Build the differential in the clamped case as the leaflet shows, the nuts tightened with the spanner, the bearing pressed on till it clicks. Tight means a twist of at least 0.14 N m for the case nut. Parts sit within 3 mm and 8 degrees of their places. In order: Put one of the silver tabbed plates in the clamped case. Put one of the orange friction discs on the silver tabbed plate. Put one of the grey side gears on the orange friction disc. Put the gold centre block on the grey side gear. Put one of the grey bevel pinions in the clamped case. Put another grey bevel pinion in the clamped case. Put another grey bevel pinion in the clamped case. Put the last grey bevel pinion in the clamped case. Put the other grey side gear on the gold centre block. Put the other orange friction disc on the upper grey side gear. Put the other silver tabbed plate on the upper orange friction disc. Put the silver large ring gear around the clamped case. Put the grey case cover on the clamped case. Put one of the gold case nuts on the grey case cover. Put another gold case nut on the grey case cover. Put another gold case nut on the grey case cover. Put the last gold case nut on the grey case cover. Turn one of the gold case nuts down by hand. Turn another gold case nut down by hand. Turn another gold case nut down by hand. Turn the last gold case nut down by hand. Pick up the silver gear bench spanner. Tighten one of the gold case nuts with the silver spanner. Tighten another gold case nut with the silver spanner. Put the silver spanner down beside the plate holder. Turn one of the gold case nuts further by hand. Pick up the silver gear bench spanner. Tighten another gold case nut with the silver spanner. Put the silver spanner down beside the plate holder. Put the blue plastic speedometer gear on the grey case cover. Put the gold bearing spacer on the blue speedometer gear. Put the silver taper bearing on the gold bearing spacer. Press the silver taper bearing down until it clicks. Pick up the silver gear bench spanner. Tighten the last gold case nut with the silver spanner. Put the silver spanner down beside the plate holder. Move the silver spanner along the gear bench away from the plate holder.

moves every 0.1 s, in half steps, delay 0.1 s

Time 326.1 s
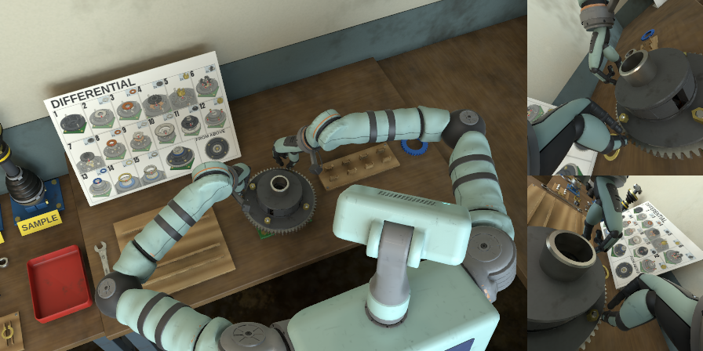C558 R507768428500600500409500542000t513530605i514548605m505537563e603722417 L481769410501600500458501409000t513469605i513451606m506464563e423740335

hold
hold
R501498499
hold
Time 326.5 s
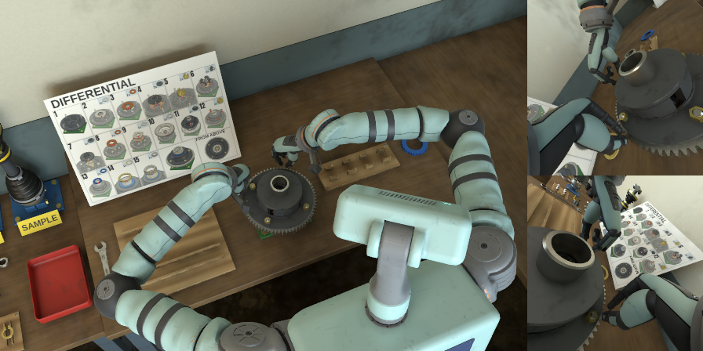C558 R508768428500600500409500542000t513530605i514548605m505537563e603722417 L481768410500600500458500409000t513469605i513452606m506464563e422740335

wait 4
R501498499
hold
hold
hold
R510496481
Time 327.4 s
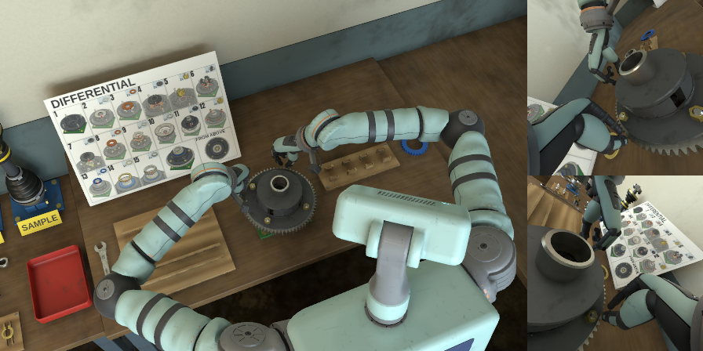C558 R508768428500600500409500542000t513530605i514548605m505537563e603722417 L481768410501600500458500409000t513469605i513452606m506464563e422740335

R517496466
R524498467
R531498475
R535496479t504498501
